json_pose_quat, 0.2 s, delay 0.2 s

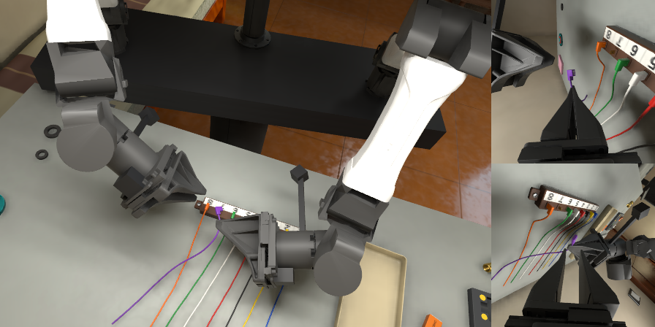R 405 -53 104, 27 76 -60, -29 65 70, 19. L 440 -3 74, 4 -95 -30, -11 30 -95, 0. Camera 675 -2 601, -56 4 -83, -10 99 11
{"right": {"position": [0.405, -0.053, 0.104], "rotation": [0.185, -0.076, 0.890, 0.409], "gripper": 0.019}, "left": {"position": [0.440, -0.003, 0.074], "rotation": [0.016, 0.059, -0.805, 0.590], "gripper": 0.000}}

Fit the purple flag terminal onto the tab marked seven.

{"right": {"position": [0.409, -0.048, 0.099], "rotation": [0.185, -0.078, 0.889, 0.411]}}
